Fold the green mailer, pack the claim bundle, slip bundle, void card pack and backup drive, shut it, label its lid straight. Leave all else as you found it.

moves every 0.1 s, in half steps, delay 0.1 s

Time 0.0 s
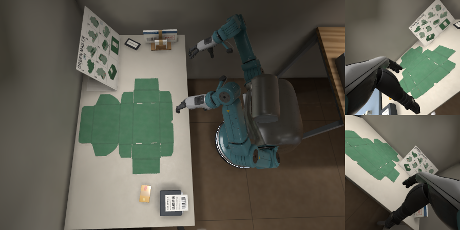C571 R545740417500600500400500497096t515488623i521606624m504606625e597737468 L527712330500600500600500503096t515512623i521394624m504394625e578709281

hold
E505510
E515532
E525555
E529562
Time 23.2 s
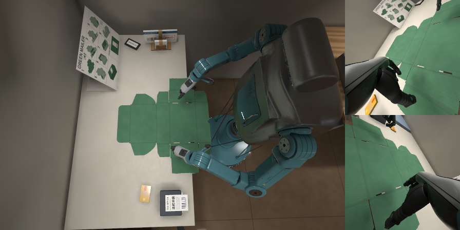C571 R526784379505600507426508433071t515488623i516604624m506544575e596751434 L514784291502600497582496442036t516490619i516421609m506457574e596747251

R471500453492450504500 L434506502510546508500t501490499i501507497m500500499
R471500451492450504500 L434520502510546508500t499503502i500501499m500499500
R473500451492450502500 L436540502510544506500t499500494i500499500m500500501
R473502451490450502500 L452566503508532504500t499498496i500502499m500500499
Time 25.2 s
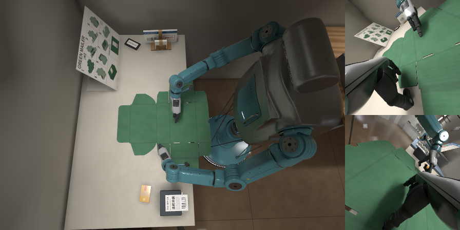C571 R513801357499600498494498400075t516485622i515606624m506544575e571745418 L496800292497600506550507414029t516484607i516423607m506456575e575741260

Rt497510503
Rt497510503
Rt497510503
Rt497511503 L496508502
L496524504
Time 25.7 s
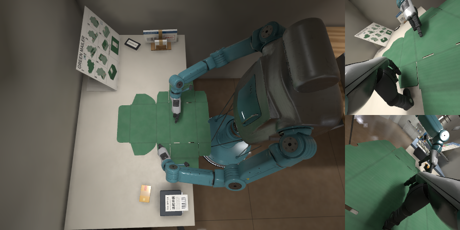C571 R514801357500600499494499400074t516486622i515607623m506544575e571745418 L495801292497600506550507414029t516484607i516423607m506456575e575741260

Rt496511503 L498530508
L498520514
Rt496512503i500499500 L497506520
L497504522
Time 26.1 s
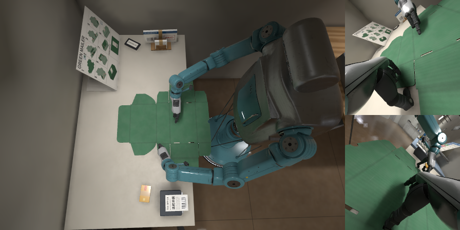C571 R514801357499600499494499400074t516486622i515607623m506544575e571745418 L495804294496600506550507414029t516484607i516423607m506456575e574741263

L498502518
Rt496513503 L498496516
Ri501499501 L498490514
L500480512
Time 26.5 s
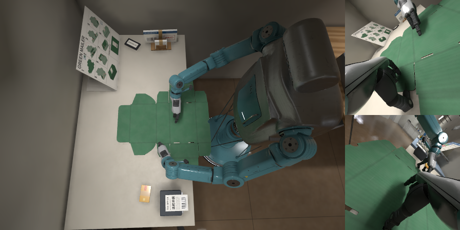C571 R513801357500600499494499400075t516486622i515607623m506544575e571745418 L495803296496600505550506414031t514486608i516423607m506456575e574741263

Rt496514504 L500472514t503497498
Rt496515504 L500466518t504497498
Ri501498501 L497462526t505496498
L497456538
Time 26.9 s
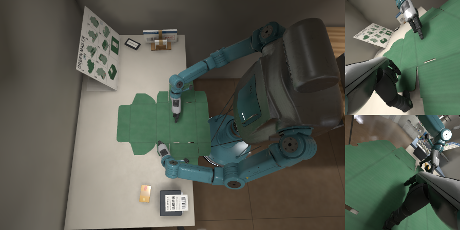C571 R513801357499600499494499400074t516486622i515606623m506544575e571745419 L495797297496600505550506414030t513485607i516423607m506456575e575741261

Rt496515504 L497456550t505497498
Rt496516504 L498462566
L498476578t504498499
Rt496516504 L500496582
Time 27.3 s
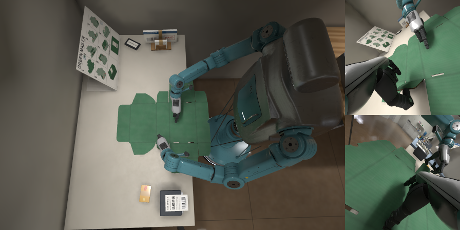C571 R513801357499600499493499400074t515486622i515606624m506544575e572745419 L494786309496600505550507414026t517481606i516423607m506456575e573741264

L500516580t502501500
Rt496517504 L498536574t501503501
Ri500498501 L496548564502500500500t500503501
L497556550
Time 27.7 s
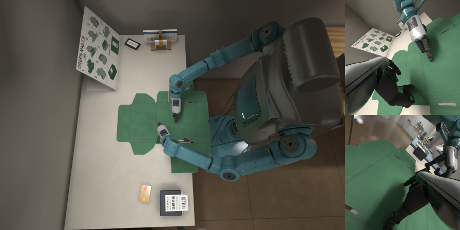C571 R513801357499600499493499400073t515487623i515606624m506544575e572745419 L494790323497600506550506414027t519482606i516423607m506456575e571742274

Rt496517503 L497558534t499502500
L497554520
Ri501497501 L498540512t498502500
Rt496518503 L498522506
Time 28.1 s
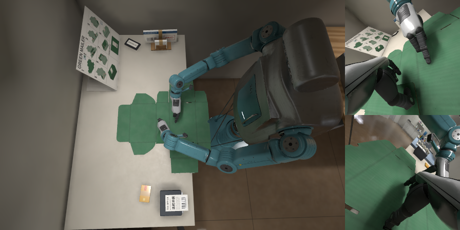C571 R513801357499600499493499400074t515487622i515607623m506544575e571745419 L494801330497600506550507414029t518484607i516423607m506456575e570742280

Lt498501500
Rt496518504
Ri501496501
hold
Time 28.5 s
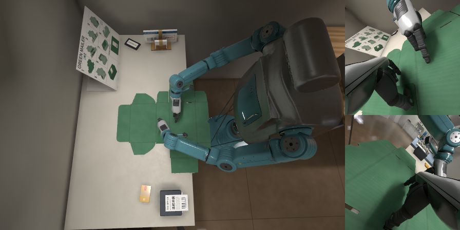C571 R514801357499600499493499400073t515487623i515606623m506544575e572745419 L494801330497600506550507414030t517484607i516423607m506456575e570742280

L498492500t498500500
Rt497519504i501496501 L500450500
L506412488
Ri500495501 L523406467e514498432
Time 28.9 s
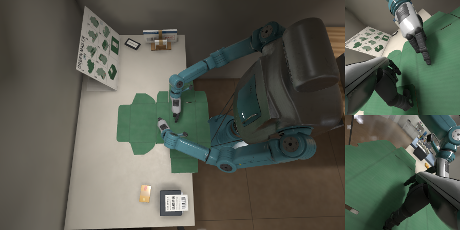C571 R513801357500600499493499400073t515487623i516606623m506544575e571745419 L495791330496600506550507414030t515484607i516423607m506456575e571742276

Ri500494502 L545428455502498502500t501500500e534506421
Rt496520504i500492502 L575462464504496504500
Ri500490503 L599490481504494506500
Ri500489503 L608508493504494508500
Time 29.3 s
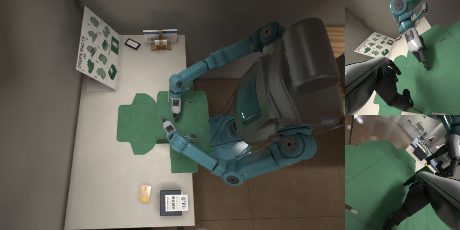C571 R513801357500600499494499400072t515487623i516604623m506544575e572745419 L507781323493600507552510415030t516484607i516423607m506456575e584747261

Ri501488503 L610516497506492508500
Ri501487503 L610520499506492506500
Ri501487503 L608520501506492508500
Rt497521504 L608520501504494508500
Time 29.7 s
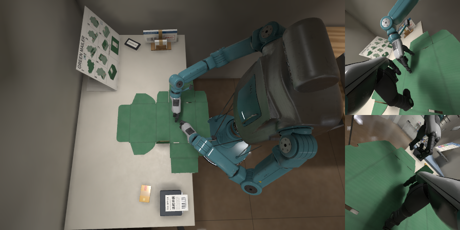C571 R513801357499600498494498400071t515487623i516602624m506544575e572745419 L531784322486598510556516419030t516484607i516423607m506456575e608751253

L608520501504494508500e622496485
L606522501506492508500e628486493
Rt496522504 L596536503504490510500
L576562504504490514500
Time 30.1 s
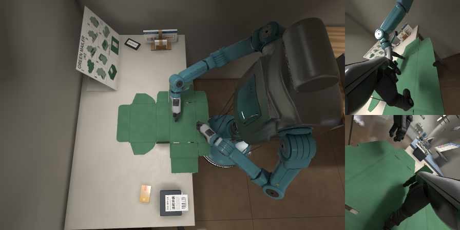C571 R513800357499600497494497400070t515487623i516601625m506544575e572745419 L556790323477596513559524423030t516484607i516423607m506456575e635748252

L550578505504492512500
Rt496521504 L522578505502496506500
Rt496520504 L494560502500498502500
L474530499
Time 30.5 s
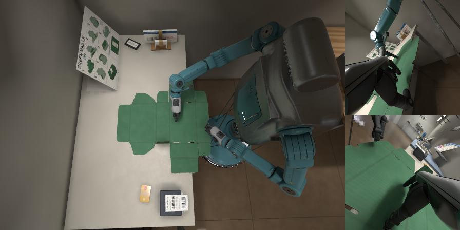C571 R513800357499600497494497400070t515487623i516600625m506544575e572745419 L563804324471595513561529426030t516484607i516423607m506456575e643747255

Rt496519504 L468500499
Ri500490502 L474474499
L476454499t500499500
Rt496519504 L470444499
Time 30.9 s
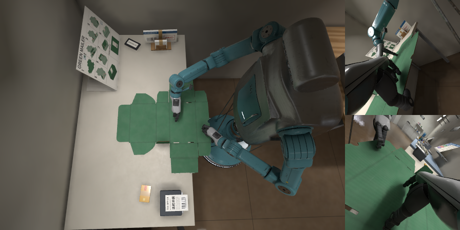C571 R513800357499600497494497400070t515486623i515600625m506544575e572745419 L558802324471595513561529426030t516485607i516423607m506456575e639748255

L460440499
L450442501
Ri502490502 L442450500t498498498
Rt496518504 L432462500
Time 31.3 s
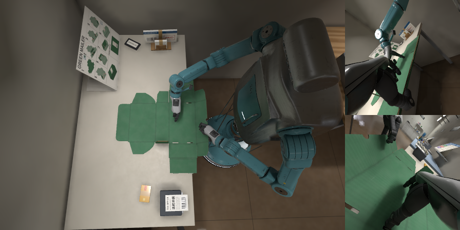C571 R513800357499600497493497400070t515487623i514599625m506544575e572745419 L548790323470595513561529426030t518485608i516423607m506456575e632750254

L426478498t497497498
Ri503491502 L424494498
L428508498t497498499e440510512
L436518498e450508515
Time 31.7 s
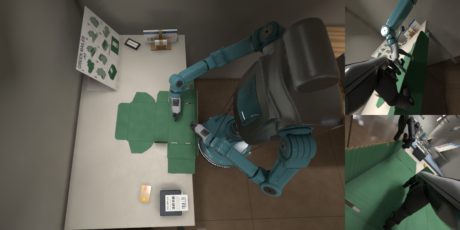C571 R513800357499600497493497400068t515488623i514598625m506544575e572745419 L534787323471595513561529426028t516483606i516423607m506456575e619752255

L470512499
Ri503491502 L530492501
L578488502
L598508503t499501500
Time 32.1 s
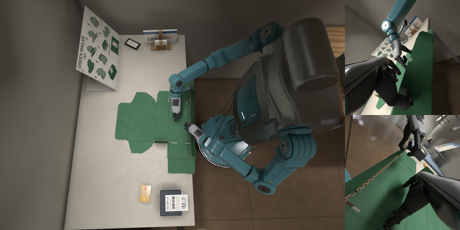C571 R513800357499600497493497400068t515488623i515598625m506544575e572745419 L539787323471595513561529426027t514482606i516423607m506456575e623752255

Ri503492502 L580520502
Rt496516503 L540516501t501501500
L508506500
Ri503492502 Lt502501500
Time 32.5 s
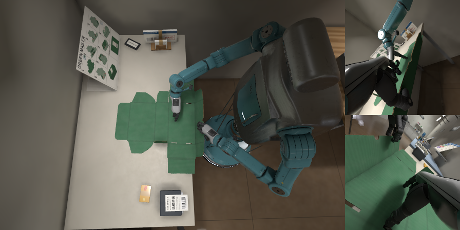C571 R513800357499600497493497400068t515488623i515598626m506544575e572745419 L549789323470595513561529426028t515483606i516423607m506456575e633750254

hold
hold
R506526502 L498502500
Ri503493501 L498504500
hold
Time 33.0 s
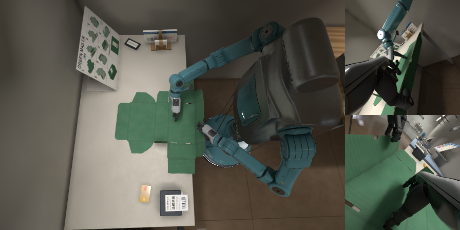C571 R513800357499600497493497400068t515488623i516598626m506544575e572745419 L549790323470595513561529426029t516484607i516423607m506456575e633750254

hold
Rt496515503
hold
Rt496514503i502492502
Rt496513503
hold
Rt495512503
hold
Rt495512502
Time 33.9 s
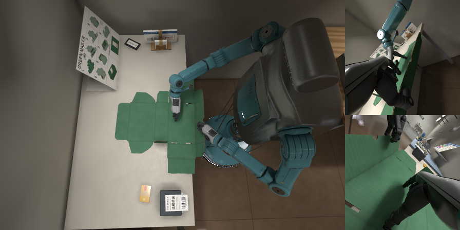C571 R513800357499600497493496400069t515487623i516597626m506544575e572745419 L549790323470595513561529426029t516484607i516423607m506456575e633750254

hold
hold
Rt496513503
Rt496512502
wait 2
Rt495511502
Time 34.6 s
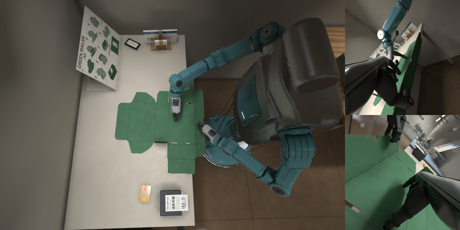C571 R513800357499600496493496400069t515487622i516597626m506544575e572745419 L549790323470595513561529426029t516484607i516423607m506456575e633750254

hold
Rt495509502
hold
Ri502493501
Rt495509501 L498502496500500498500
Ri502494501 L497506468496494490500
Rt496509501 L496510434495488478500
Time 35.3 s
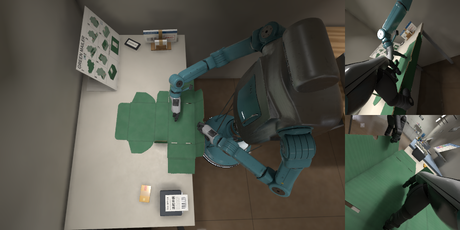C571 R513800357499600496493496400069t515487622i515598625m506544575e572745419 L549790321473596511563526427029t516484607i516423607m506456575e633749253

Rt496507501 L496514418495486472500
Ri503492502 L492514416495486472500
L480516431495492478500
Ri502492502 L461516451494502484500
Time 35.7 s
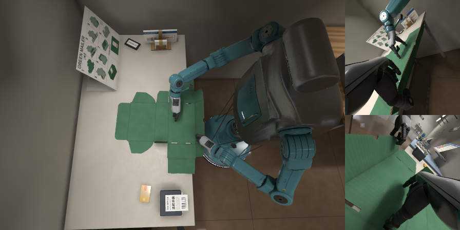C571 R513800357499600496493496400069t515487622i516598626m506544575e572745419 L548794303492600506573510432029t516484607i516423607m506456575e628745243

L443504474496512490500e430496484
Rt495506501 L430488494498522496500e418498494
Rt495506500 L428486512500524500500
L429490526500522500500t499500500
